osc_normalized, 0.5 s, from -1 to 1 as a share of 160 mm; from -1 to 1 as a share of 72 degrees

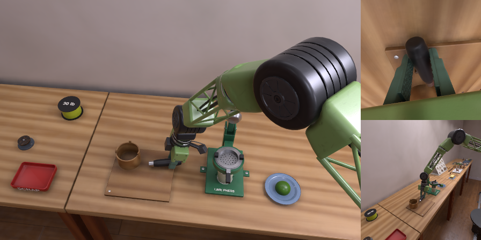R 1011 245 16, 9 24 -97, -93 36 0, 28. Base. Camera 439 476 953, 60 -28 -75, -43 -90 -1

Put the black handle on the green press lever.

[-0.017, -0.041, 0.245, -0.023, -0.008, 0.014, 1.00, 0.000, 0.000, 0.000]
